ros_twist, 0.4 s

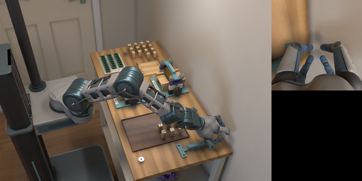R 713 -404 66, 78 -2 -63, 43 -71 55, 39, tips 0 -29 158, 29 0 158, 0 29 157, -28 0 157. Base. Camera 52 -1112 1141, 24 70 -68, 95 -32 0

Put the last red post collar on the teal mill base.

twist: {linear: {x: 0.012, y: 0.002, z: -0.040}, angular: {x: 0.00, y: 0.00, z: 0.00}}
gripper: {position: 0.039}
thumb: {thumb_x: 0.000, thumb_y: 0.000, thumb_z: 0.000}
index: {index_x: 0.000, index_y: 0.000, index_z: 0.000}
middle: {middle_x: 0.000, middle_y: 0.000, middle_z: 0.000}
ring: {ring_x: 0.000, ring_y: 0.000, ring_z: 0.000}
cmd_vel: {linear: {x: 0.000, y: 0.000}, angular: {z: 0.000}}
